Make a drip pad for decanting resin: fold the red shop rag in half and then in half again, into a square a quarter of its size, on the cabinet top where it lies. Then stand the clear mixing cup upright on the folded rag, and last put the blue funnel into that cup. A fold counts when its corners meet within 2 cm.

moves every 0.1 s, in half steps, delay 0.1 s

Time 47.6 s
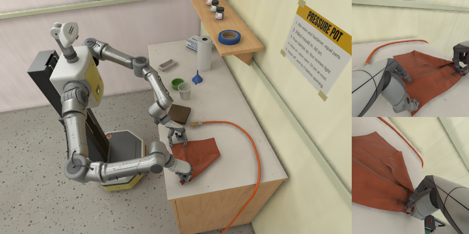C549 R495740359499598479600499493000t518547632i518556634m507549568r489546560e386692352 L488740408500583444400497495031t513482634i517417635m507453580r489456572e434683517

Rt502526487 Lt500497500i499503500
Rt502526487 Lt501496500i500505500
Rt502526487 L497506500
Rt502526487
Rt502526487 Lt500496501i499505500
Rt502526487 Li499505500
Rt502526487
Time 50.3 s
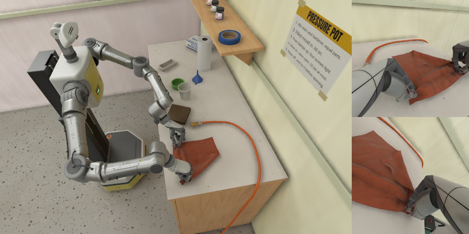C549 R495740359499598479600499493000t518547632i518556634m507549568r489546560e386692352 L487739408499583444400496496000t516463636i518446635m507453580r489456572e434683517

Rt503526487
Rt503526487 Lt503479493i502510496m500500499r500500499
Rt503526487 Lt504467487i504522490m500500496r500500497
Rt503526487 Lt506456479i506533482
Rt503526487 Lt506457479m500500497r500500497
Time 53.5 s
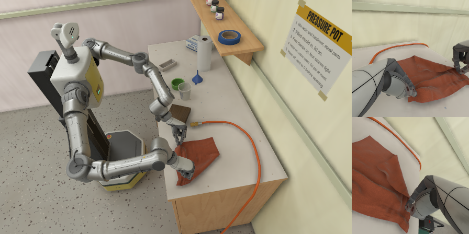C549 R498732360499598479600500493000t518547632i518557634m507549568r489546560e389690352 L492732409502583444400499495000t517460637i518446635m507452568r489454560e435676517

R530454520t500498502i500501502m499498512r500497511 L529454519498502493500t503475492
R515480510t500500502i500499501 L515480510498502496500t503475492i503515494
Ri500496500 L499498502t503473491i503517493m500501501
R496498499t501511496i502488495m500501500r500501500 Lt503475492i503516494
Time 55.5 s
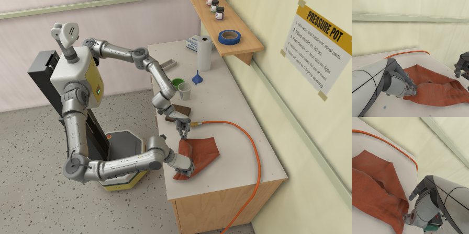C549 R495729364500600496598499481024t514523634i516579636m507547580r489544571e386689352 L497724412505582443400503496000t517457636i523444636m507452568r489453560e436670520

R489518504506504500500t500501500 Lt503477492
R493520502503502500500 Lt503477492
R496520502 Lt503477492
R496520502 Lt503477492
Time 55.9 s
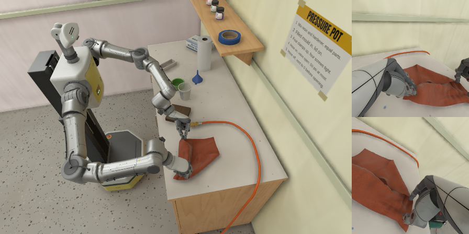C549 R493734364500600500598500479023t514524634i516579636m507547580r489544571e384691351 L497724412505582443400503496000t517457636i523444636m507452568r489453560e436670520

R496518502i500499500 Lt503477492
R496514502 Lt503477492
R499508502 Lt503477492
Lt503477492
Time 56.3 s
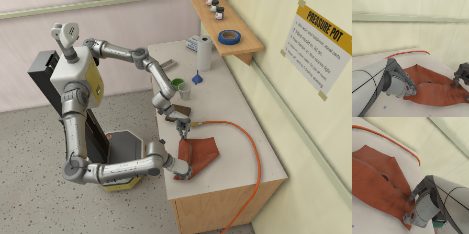C549 R493738364500600500598500479022t514524634i516578636m507547580r489544571e383692351 L497724412505582443400503496000t517457636i523444636m507452568r489453560e436670520

Ri500499499 Lt503477492
Lt503477492
Ri500499500 Lt503477492
R496504502 Lt503477492
R496510502 Lt503477492
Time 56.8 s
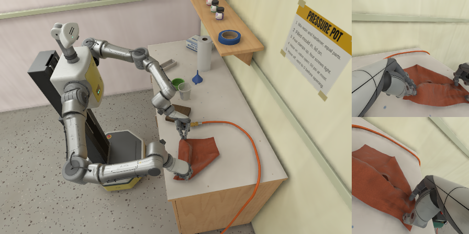C549 R493738364500600500598500479022t514524634i516578635m507547580r489544571e384693351 L497724412505582443400503496000t517457636i523444636m507452568r489453560e436670520

R497512503 Lt503477492
R499508502 Lt503477492
L497498503t503477492
Lt503477492
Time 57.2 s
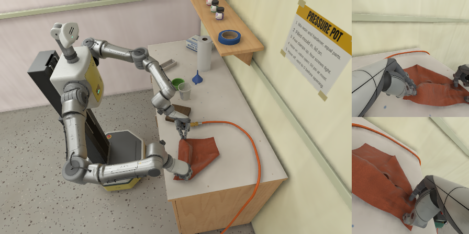C549 R493740364501600500598499479022t514524634i516577636m507547580r489544571e383693351 L496724412505582443400503496000t517457636i523444636m507452568r489453560e436670520

Rt500500501 Lt503477492
Rt500501501 Lt503477492
Lt503477492
R496506502t500502500i500498500 Lt503477492
Rt501505500i500494500 Lt503477492
R499506502t501506500 Lt503477492
Ri500494500 Lt503477492
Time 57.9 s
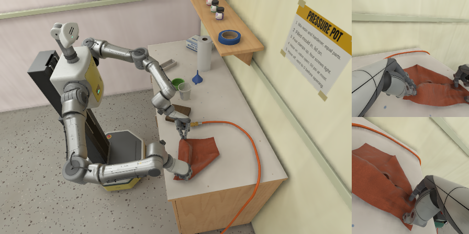C549 R493740364500600500598500479021t514525634i516576636m507547580r489544571e384693351 L497724412505582443400503496000t517457636i523444636m507452568r489453560e436670520

Rt501506500i500494500 Lt503477492
Rt501506500i500494500 Lt503477492
R497506500t501506500i500493500 Lt503477492
Rt501506500i501493500 Lt503477492
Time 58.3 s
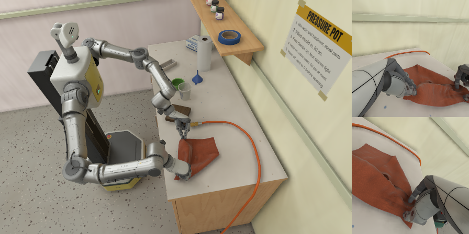C549 R493739364500600500598500479013t515529635i517569636m507547580r489544571e384693352 L497724412505582443400503496000t517457636i523444636m507452568r489453560e436670520

Rt501507500i501493500 Lt503477492
Rt501507499i501493499 Lt503477492
Rt502508499i501493499 Lt503477492
Rt501508499i500494499 Lt503477492
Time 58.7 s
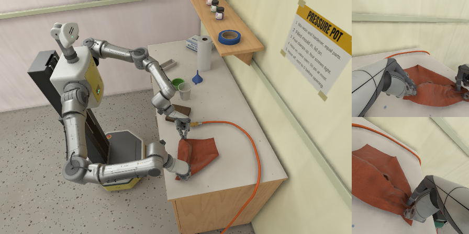C549 R493739364500600500598500479004t516534635i518560636m507547580r489544571e384693352 L497724412505582443400503496000t517457636i523444636m507452568r489453560e436670520

Ri500496500 Lt503477492
Rt501505500i501496499 Lt503477492
Rt500500499i501496499 Lt503477492
Rt501508498i501493498m500500499 Lt503477492
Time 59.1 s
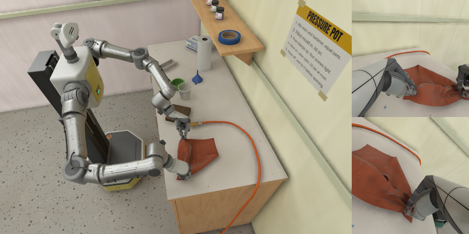C549 R493739364500600500598500479000t517539635i518556636m507547580r489544571e384693352 L497724412505582443400503496000t517457636i523444636m507452568r489453560e436670520

Rt502521492i503481492m500500497r500500497 Lt503477492
Rt504532486i506470484m500500496 Lt503477492
Rt504535484i506467482r500500497 Lt503477492
Rt504535484m500500497r500500497 Lt503477492
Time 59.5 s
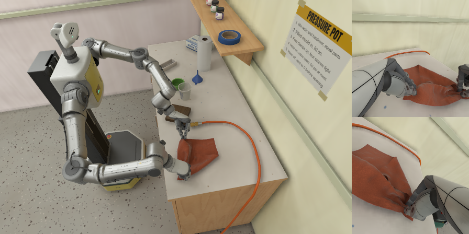C549 R493740364500600500598500479000t517539634i519554635m507547577r489544568e384693352 L497724412505582443400503496000t517457636i523444636m507452568r489453560e436670520

Rt504535484m500500497r500500497 Lt503477492
R499508502t505536483i507467481m500500497r500500497 Lt503477492
Rt505537483m500500497r500501497 Lt503477492
R499506502t505537483m500500497r500501497 Lt503477492
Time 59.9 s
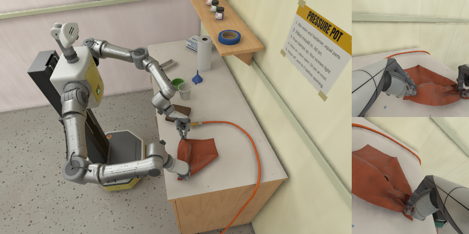C549 R493740364500600500598500479000t517539635i518554635m507547574r489544565e384693352 L497724412505582443400503496000t517457636i523444636m507452568r489453560e436670520

Rt505537483m500500497r500501497 Lt503477492
Rt505536483m500500497 Lt503477492
Rt505536483m500501497r500501498 Lt503477492
Rt505536483 Lt503477492
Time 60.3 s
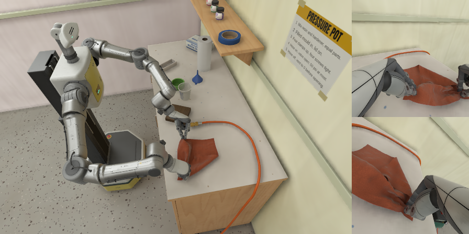C549 R493740364500600500598500479000t517540635i518554635m507547570r489545562e384693352 L497724412505582443400503496000t517457636i523444636m507452568r489453560e436670520

Rt505536483r500501499 Lt503477492
Rt505536483m500501499 Lt503477492
Rt505536483 Lt503477492
Rt505536483 Lt503477492
Rt505536483 Lt503477492
Rt505536483 Lt503477492
Rt505536483 Lt503477492
R497504503t505536483 Lt503477492
R502490507t505536483 Lt503477492
R508472512t505536483 Lt503477492
R516454519498500499500t505536483 Lt503477492
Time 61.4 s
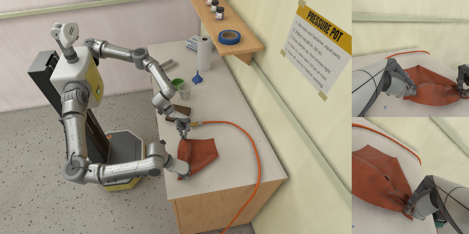C549 R494739364500600500598500479000t517540635i518554635m507549568r489546560e384693352 L497724412505582443400503496000t517457636i523444636m507452568r489453560e436670520

R520442522497498497500t505536483 L498494506t503477492
R535434524495498493500t505536483 L507484511498500496500t503477492
R547430524492496491500t505536483 L521470515498502493500t503477492
R558430528489494488500t505536483 L540454524496502489500t503477492
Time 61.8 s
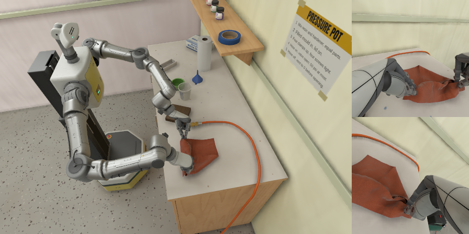C549 R499729368502600498598498480000t517540635i518554635m507549567r489546560e390690353 L497723412506582443400504496000t517457636i523444636m507452568r489453560e437669521

R563432527488494487500t505536483e563500527 L554442530496502486500t503477492
R563432527489496485500t505536483e564502530 L557436532496502483500t503477492i498517493
R563432527489496485500t505536483 L558434533496502483500t503477492
R562430526489494485500t505536483 L555434534496502483500t503477492
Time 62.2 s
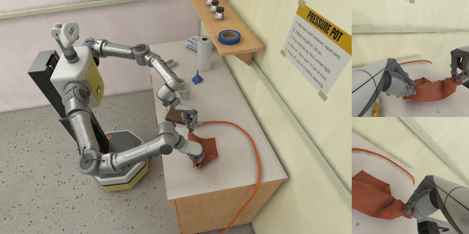C549 R513715373511599491598488484000t517540635i518554635m507549567r489546560e402688358 L509712417512580441401513497000t517457636i522444636m507452568r489453560e438666525

R563430527488494487500t505536483 L557434535496502483500t503476492e499480507
R563430527488494487500t505536483 L557434532496502483500t503476492
R563432527489494485500t505536483 L558434533494502482500t503476492
R562434526489494485500t505536483 L555436534494502482500t503475491i503519492
